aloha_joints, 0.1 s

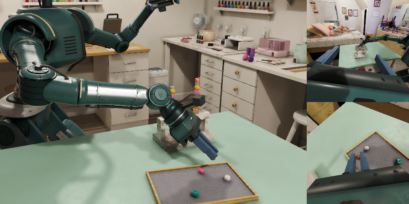R joints 66 61 -75 82 -129 43 42, 639 -432 67, 72 -10 -69, -13 -99 0, 14. L joints 48 55 1 93 -51 82 -49, 450 288 421, 27 -96 -10, -95 -24 -22, 110. Torso joints 303. Base. Camera 569 -1219 470, -11 94 -32, 99 11 0
[0.845, 0.964, 0.013, 1.632, -0.887, 1.437, -0.861, 1.00, 1.144, 1.071, -1.300, 1.424, -2.259, 0.747, 0.725, 0.13, 0.303, 0.000, 0.000, 0.000]

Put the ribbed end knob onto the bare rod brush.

[0.842, 0.964, 0.014, 1.633, -0.887, 1.437, -0.863, 1.00, 1.200, 1.157, -1.321, 1.584, -2.201, 0.795, 0.697, 0.09, 0.304, 0.000, 0.000, 0.000]
